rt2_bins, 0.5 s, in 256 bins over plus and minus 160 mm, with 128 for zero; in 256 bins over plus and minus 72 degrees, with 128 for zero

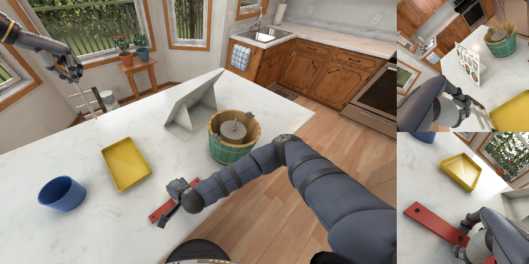R 342 83 15, 0 0 -100, 79 62 0, 27, tips 15 25 124, 23 67 125, 7 67 125, -10 40 62, -21 39 57. L 595 392 427, 0 0 -100, -60 80 0, 1, tips 16 -37 124, 24 -51 126, 7 -56 125, -10 -43 56, -22 -42 51. Base. Head -2 48. Camera 129 -2 665, 67 -3 -74, -4 -100 0

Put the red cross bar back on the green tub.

0 129 127 141 128 128 128 222 128 129 128 128 128 128 128 128 128 128 128 126 128 128 125 128 128 128 128 128 128 255 128 128 128 128 128 128 128 128 128 128 128 128 128 128 128 128 128 128 128 128
